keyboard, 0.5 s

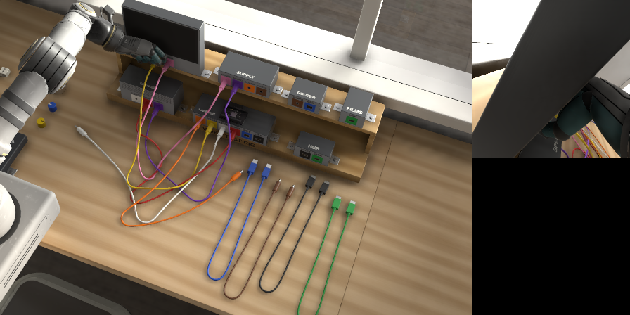R -153 1248 1118, 37 92 10, 88 -31 -34, 12, tips 14 23 90, 14 57 91, 5 37 61. Base. Camera 2160, 3 83 56, 100 -4 0

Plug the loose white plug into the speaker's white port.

> a19 r32 s49
